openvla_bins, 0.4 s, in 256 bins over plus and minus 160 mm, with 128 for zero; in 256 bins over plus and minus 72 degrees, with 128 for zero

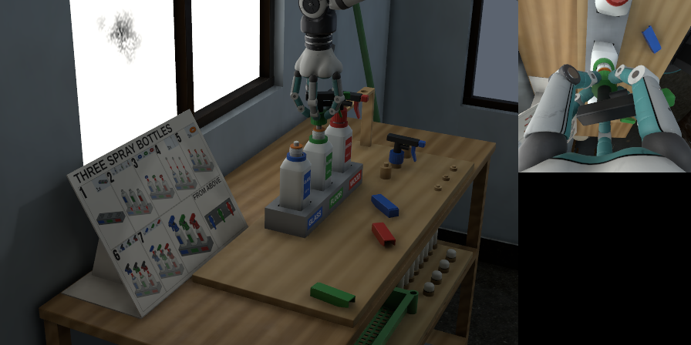R 136 -139 1911, 3 92 40, 30 37 -88, 29, tips 0 -22 146, 21 -7 146, 14 18 146, -13 18 146, -22 -7 146. Base. Camera 882, 1 -92 -40

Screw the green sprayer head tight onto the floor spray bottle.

130 143 136 128 127 131 21 128 128 128 128 128 128 128 128 128 128 128 128 128 128 128 128 128 128
